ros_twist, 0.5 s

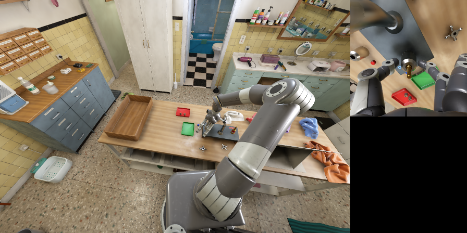R 564 -177 112, 0 0 -100, -63 78 0, 48, tips 0 -37 176, 30 123 159, 0 35 178, -30 124 157. Base. Camera 17 152 924, 63 -4 -77, -7 -100 0

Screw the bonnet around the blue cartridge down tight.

twist: {linear: {x: 0.000, y: 0.000, z: 0.002}, angular: {x: 0.00, y: 0.00, z: -0.17}}
gripper: {position: 0.023}
thumb: {thumb_x: 0.000, thumb_y: 0.015, thumb_z: -0.001}
index: {index_x: 0.000, index_y: -0.002, index_z: 0.001}
middle: {middle_x: 0.000, middle_y: -0.013, middle_z: -0.002}
ring: {ring_x: 0.000, ring_y: -0.002, ring_z: 0.002}
cmd_vel: {linear: {x: 0.000, y: 0.000}, angular: {z: 0.000}}
